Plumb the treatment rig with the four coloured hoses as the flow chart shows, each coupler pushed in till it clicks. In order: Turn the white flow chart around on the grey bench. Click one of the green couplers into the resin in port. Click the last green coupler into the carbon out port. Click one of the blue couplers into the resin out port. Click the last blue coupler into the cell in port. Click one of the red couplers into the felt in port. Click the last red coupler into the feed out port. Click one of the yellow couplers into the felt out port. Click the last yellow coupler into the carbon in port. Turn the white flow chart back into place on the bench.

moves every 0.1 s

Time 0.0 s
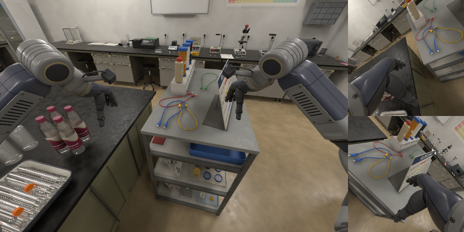C538 R553570357500600500501500600096t515488623i521606624m504606625r487607622l472604602e604561288 L437570347500600500499500400096t515512623i521394624m504394625r487393622l472396602e381558282 E500538

R500499499t500501500i500499500m500499500r500499500 L500499499
R503498497t500509501i500491501m500491500r500491500l500493504 L496499494501500498500
R506497495t500511501i500487501m500488500r500488500l500491505 L490498487503501496500
R512495492t500515501i500486501m500488500r500488500l501491504 L482496477505502493500
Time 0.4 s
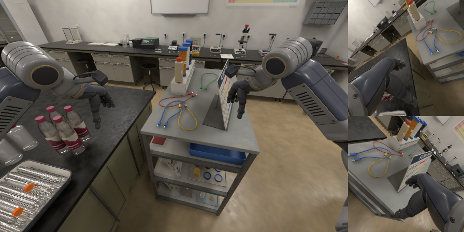C538 R555570356500600500501500600083t515497624i521595625m504597625r488597622l472597606e605561287 L434569344504600503498503400096t515512623i521394624m504394625r487393622l472396602e378560278 E500538

R517493490t500513500i500488500m500488500r500488500l501490504 L474495468507503489500
R520492489t500513500i500489500m500488500r500488500l500492503 L468494461508504487500
R521491489t500513500i500490500m500488500r500488500l500487502 L464494457509504486500e491547446
R518493490t500511500i500490500m500488500r500488500l500488500 L462495456509504485500e499549445
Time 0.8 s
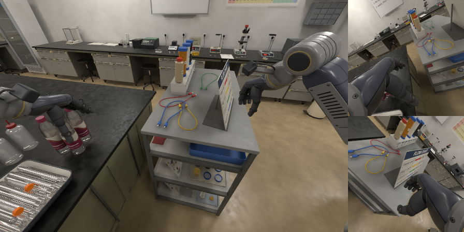C537 R564566352500600500501500600053t515513624i521581626m504582625r488582622l473583610e609561283 L420567327525596515495517402096t515512623i521394624m504394625r487393622l472396602e372578258 E500538

R513495493t500506500i500497500m500499500r500495500l500494499 L462495455509505484500e508548450
R508497496t501521496i500489498m500496499r500496500l500497499 L463494455509505484500
Rt500501500i500498500m500499500r500498500l500499500 L462495456509504484500
Rt501514497i500489498m500492499 L462495456509505484500
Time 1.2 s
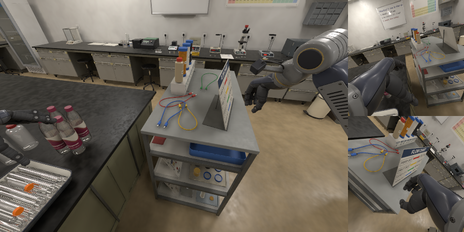C537 R566565351500600500501500600035t515525623i521573625m504577625r488576622l473578609e611561281 L404564308548583527495533406096t515512623i521394624m504394625r487393622l472396602e378598239 E500538

Rt499491502i500503501m500497501 L463495456510505485500
Rm500499500 L464496458509504485500
L467496461508504486500e510510486
Rt500496500 L474497468506504489500e505504489
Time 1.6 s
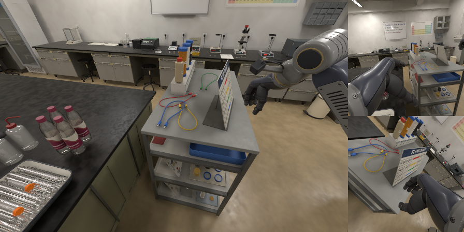C537 R566565351500600500501500600041t514519625i521575626m504575625r488576622l473578609e611561281 L389561291566566535499547412096t515512623i521394624m504394625r487393622l472396602e385607231 E500538

L481498477504503492500
L489498487502502495500
L496499495501501498500
L500499498
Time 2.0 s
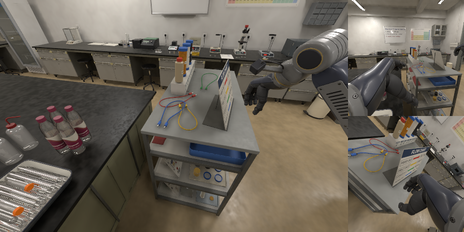C537 R566565351500600500501500600042t515518624i521575626m504575625r488576622l473578609e611561281 L385561287571561535500550414096t515512623i521394624m504394625r487393622l472396602e385608229 E500538

hold
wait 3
R501499498
L501499498
L501499498
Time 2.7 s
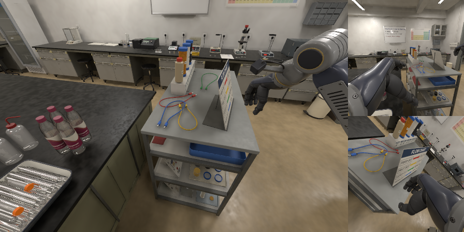C537 R566565350500600500501500600042t515518624i521575626m504575625r488576622l473578609e611561281 L385560286571561535499550414096t515512623i521394624m504394625r487393622l472396602e385608229 E500538

hold
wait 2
R500496499e501495499 L501496499e500496500
R500491498e501490499 L501491499e500490500
R501486498e500486499 L500486499e500485500
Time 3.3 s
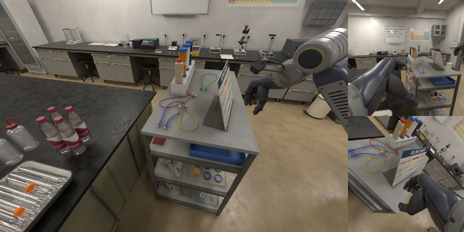C537 R566565350500600500501500600042t515518624i521575626m504575625r488576622l473578609e611561280 L386560286571561535499550414096t515512623i521394624m504394625r487393622l472396602e385608229 E500538

R501481499e500482500 L500481498e499481500
R501476499e499478501 L500476498e497478501
R500475499e499478502 L501475499e497477501
R500478499e499479501 L501478499e499479501
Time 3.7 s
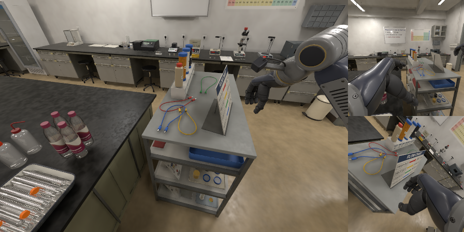C537 R566564350500600500501500600042t515518624i521575626m504575625r488576622l473578609e611560281 L385559286571561535499550414096t515512623i521394624m504394625r487393622l472396602e384607229 E500538

R501480499e500481500 L501480499e500480500
R501480498e500481500 L501480499e500480500
R501480498e500480500 L501479499e500480501
R500479499e500480500 L500479499e499479501
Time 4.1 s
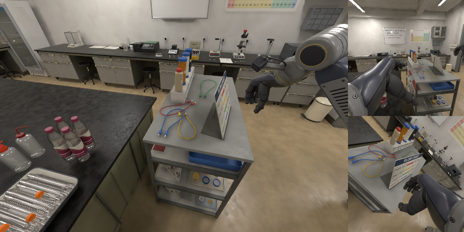C537 R566564350500600500501500600042t515518624i521575626m504575625r488576622l473578609e611560281 L386559286571561535499550414096t515512623i521394624m504394625r487393622l472396602e384607229 E500538

R500480499e500481500 L500481499e500480500
R500480499e500481500 L501481499e500480500
R501480499e500480500 L501479498e500480501
R501480499e500480500 L501479498e500479501
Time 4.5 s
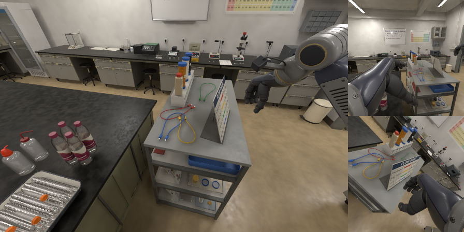C537 R566563350500600500501500600042t515518624i521575626m504575625r488576622l473578609e611560281 L386559286571561535499550414096t515512623i521394624m504394625r487393622l472396602e384606229 E500538

R501479498e500479500 L500479499e500478500
R501478498e500479500 L500479499e500478500
R500479499e500480500 L501479498e500479500
R500480499e500480500 L501480498e500480501
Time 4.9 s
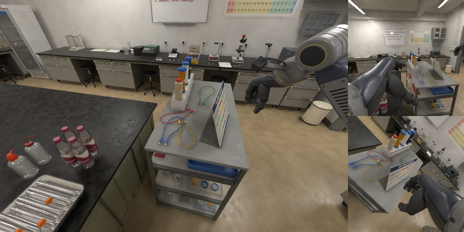C537 R566564350500600500501500600042t515518624i521575626m504575625r488576622l473578609e611560280 L385559286571561535499550414096t515512623i521394624m504394625r487393622l472396602e384607229 E500538

R501480499e500480500 L501479499e499480501
R501481499e500482500 L500481499e500481500
R500485498e500485499 L500486499e503484500
R500491498e501490499 L501492499e503489500
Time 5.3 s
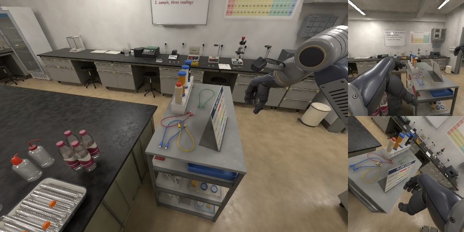C537 R566565350500600500501500600042t515518624i521575626m504575625r488576622l473578609e611561280 L385560286571561535499550414096t515512623i521394624m504394625r487393622l472396602e385607229 E500538

hold
hold
hold
L500498498
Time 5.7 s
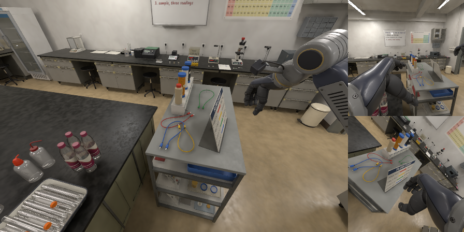C537 R566565350500600500501500600042t515518624i521575626m504575625r488576622l473578609e611561280 L385561286571561535499550413096t515512623i521394624m504394625r487393622l472396602e385608229 E500538

hold
B500499501
B500494504
B501485509
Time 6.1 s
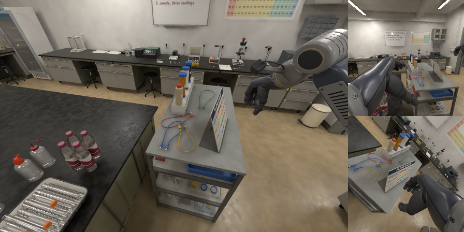C537 R567565350500600500501500600042t515518624i521575626m504575625r488576622l473578609e612561280 L386561286571561535500550414096t515512623i521394624m504394625r487393622l472396602e386608229 E500538

B502476515
B503468520
B504460525
B505452530
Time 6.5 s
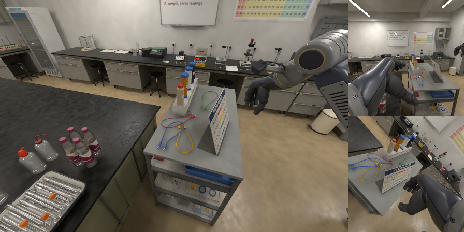C537 R567565350500600500501500600042t515518624i521575626m504575625r488576622l473578609e610561278 L386561286571561535499550414096t515512623i521394624m504394625r487393622l472396602e384608230 E500538

B505446534
B505442536
L501499499 B506439538
B507437540
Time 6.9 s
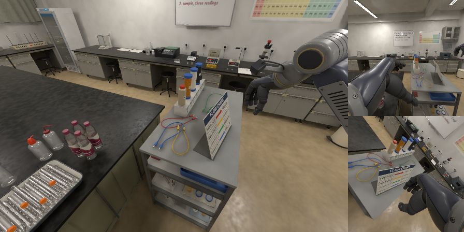C537 R566565351500600500501500600042t515518624i521575626m504575625r488576622l473578609e609561278 L386561286571561535500550414096t515512623i521394624m504394625r487393622l472396602e382608231 E500538

B507436541
B507436541
B507437540
B506440538
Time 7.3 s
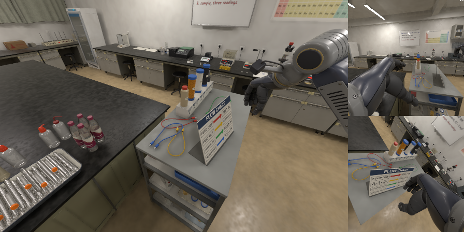C537 R566565351500600500501500600042t515518624i521575626m504575625r488576622l473578609e608561279 L385560287571561535499550414096t515512623i521394624m504394625r487393622l472396602e382608230 E500538

B505444535
B505450531
B504456527
B503464523
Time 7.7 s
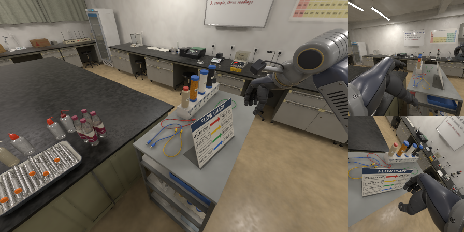C537 R566566350500600500501500600042t515518624i521575626m504575625r488576622l473578609e608561279 L385560286571561535499550414096t515512623i521394624m504394625r487393622l472396602e382608230 E500538

B502472519
B502480513
B501489507
B500495503
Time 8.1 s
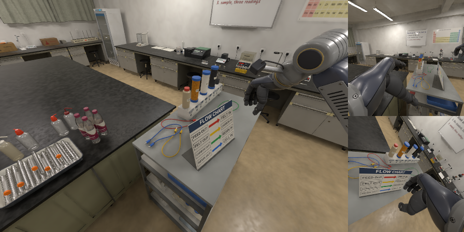C537 R566566350500600500501500600042t515518624i521575626m504575625r488576622l473578609e610561280 L385560286571561535499550414096t515512623i521394624m504394625r487393622l472396602e384608229 E500538

B499492505
B497483511
B496473518
B495464523
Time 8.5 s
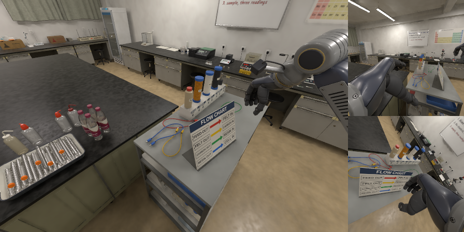C537 R567565350501600500501500600042t515518624i521575626m504575625r488576622l473578609e612561279 L386561286571561535500550413096t515512623i521394624m504394625r487393622l472396602e386608230 E500538

B494456528
B493450532
B492445536
B492440539
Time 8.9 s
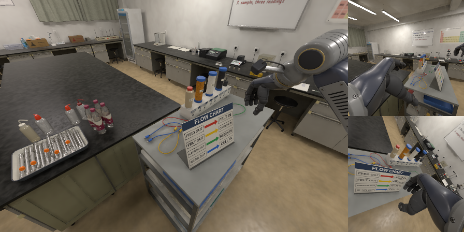C537 R566565350500600500501500600042t515518624i521575626m504575625r488576622l473578609e609561279 L386561286571561535499550414096t515512623i521394624m504394625r487393622l472396602e382608231 E500538

B492437541
B492437542
B492437542
B493438541
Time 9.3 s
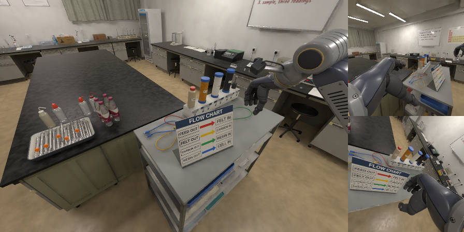C537 R566565351500600500501500600042t515518624i521575626m504575625r488576622l473578609e608561279 L385560286571561535499550414096t515512623i521394624m504394625r487393622l472396602e382608232 E500538

B493441538
B493447535
B493453531
B494459527
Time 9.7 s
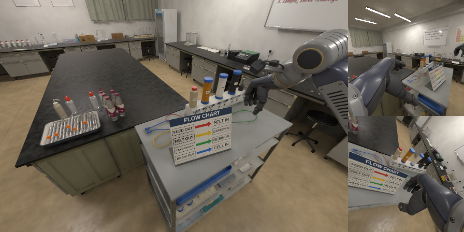C537 R566566351500600500501500600042t515518624i521575626m504575625r488576622l473578609e608561280 L385560286571561535499550414096t515512623i521394624m504394625r487393622l472396602e382608231 E500538

B495467521
B496477515
B498486509
B500494505
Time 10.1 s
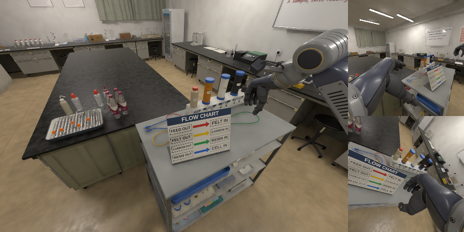C537 R566565351500600500501500600042t515518624i521575626m504575625r488576622l473578609e609561281 L385560286571561535499550414096t515512623i521394624m504394625r487393622l472396602e384608229 E500538

B502495504
B505488508
B509478515
B513470521
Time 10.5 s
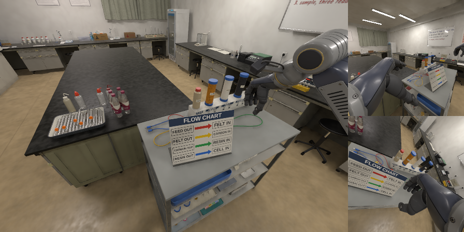C537 R567565351501600500501500600042t515518624i521575626m504575625r488576622l473578609e613561279 L386561287572560535500550414096t515512623i521394624m504394625r487393622l472396602e386608230 E500538

B516462526
B519456530
B522450534
B524446538
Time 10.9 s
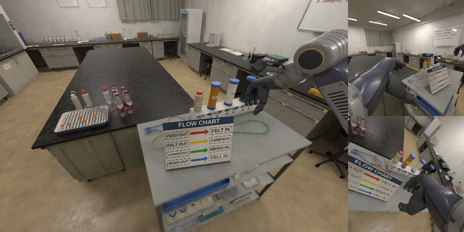C537 R566565351500600500501500600042t515518624i521575626m504575625r488576622l473578609e609561278 L386560287571561535500550414096t515512623i521394624m504394625r487393622l472396602e382608230 E500538

B526443541
B527441542
B528439543
B528438543
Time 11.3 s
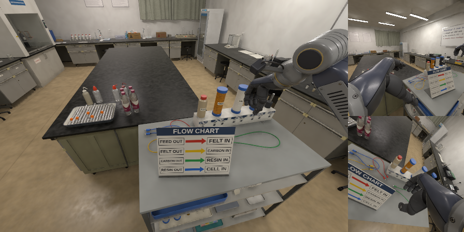C537 R566565351500600500501500600042t515518624i521575626m504575625r488576622l473578609e609561277 L385561287571561535500550414096t515512623i521394624m504394625r487393622l472396602e382608230 E500538

B527440542
B526442540
B525446538
B522450535
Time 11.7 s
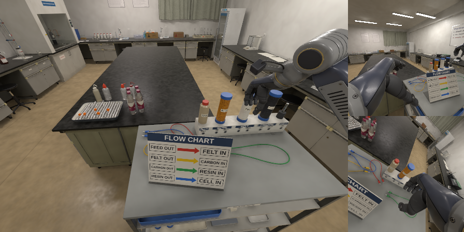C537 R566565350500600500501500600042t515518624i521575626m504575625r488576622l473578609e608561277 L385560286571561535499550414096t515512623i521394624m504394625r487393622l472396602e382608229 E500538

B519456531
B517462527
B514469522
B510477516
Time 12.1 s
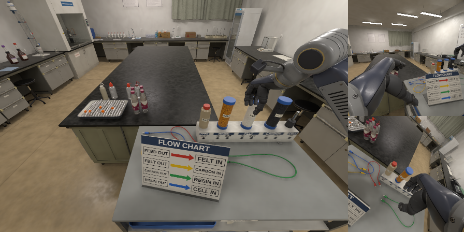C538 R566566350500600500501500600042t515518624i521575626m504575625r488576622l473578609e609561278 L385560286571561535499550414096t515512623i521394624m504394625r487393622l472396602e383608228 E500538

B506486510
B502494504
hold
hold
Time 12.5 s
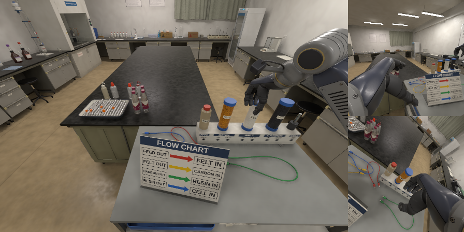C537 R566565350500600500501500600042t515518624i521575626m504575625r488576622l473578609e611561280 L385560286571561535500550414096t515512623i521394624m504394625r487393622l472396602e385608229 E500538

hold
hold
hold
hold
